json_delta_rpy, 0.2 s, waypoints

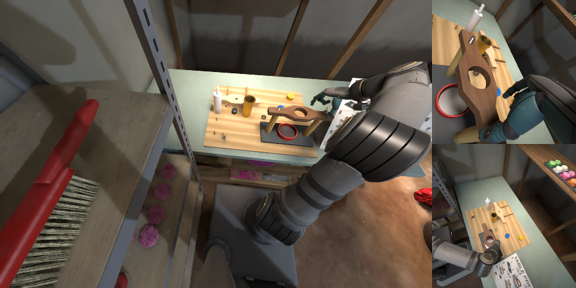R 458 -186 981, 0 0 -100, 81 58 0, 43, tips 16 1 104, 13 75 105, 6 36 62. Base. Camera 6 166 1393, 51 6 -86, 12 -99 0

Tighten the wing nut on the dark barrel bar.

{"arm": {"position": {"x": 0.5, "y": 0.2, "z": -0.3}, "grip": 0.34, "thumb": {"thumb_x": 0.0, "thumb_y": 7.0, "thumb_z": 0.0}, "index": {"index_x": 0.0, "index_y": -0.4, "index_z": 0.0}, "middle": {"middle_x": 0.0, "middle_y": 0.2, "middle_z": -0.4}}, "base": {"forward": 0.0, "left": 0.1, "turn_left": 0.0}}
